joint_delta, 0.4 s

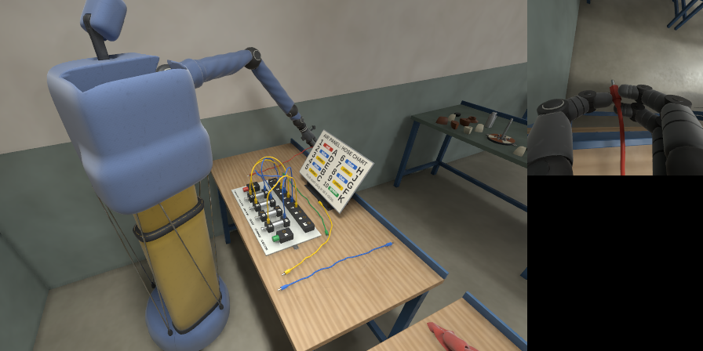R joints -31 97 -83 72 -1 2 -63, -197 -1155 901, -38 -38 -84, -89 41 22, 4, tips 0 -15 159, 15 14 162, -15 9 160. Torso joints 923. Base. Camera -1071 355 1847, 56 -60 -57, -74 -67 -2

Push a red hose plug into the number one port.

R475596443586588563470497t500501499i500495498m500500500
